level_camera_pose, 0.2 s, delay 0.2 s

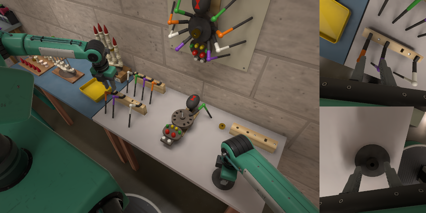R 185 757 281, 0 100 0, -34 0 -94, 48. L -294 651 689, 2 100 4, 94 -1 -33, 30. Base. Camera 801, -6 76 64, 100 8 0
R546689320500600500466500406048 L427663422502600504594499467030 B500500500

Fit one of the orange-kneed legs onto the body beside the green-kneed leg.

L420675425502600503582500443030
